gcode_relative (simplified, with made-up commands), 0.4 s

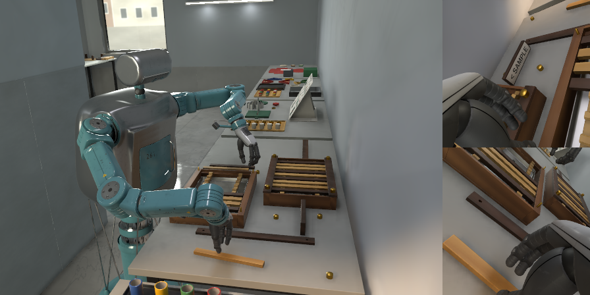R 572 -271 57, 0 0 -100, -11 99 0, 30, tips 15 24 124, 24 70 125, 6 70 125. L 458 180 137, 0 0 -100, -94 34 0, 25, tips 15 -26 124, 23 -67 125, 6 -67 125. Base. Camera 1031 -1109 686, -45 83 -33, 89 46 -4

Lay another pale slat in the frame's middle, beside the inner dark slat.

T1 G91 G1 X-1.6 Y12.2 Z-29.7 A0.3 B-0.4 C0.6 S30.5
T2 G91 G1 X0.0 Y0.0 Z0.0 A0.0 B0.0 C0.0 S25.7
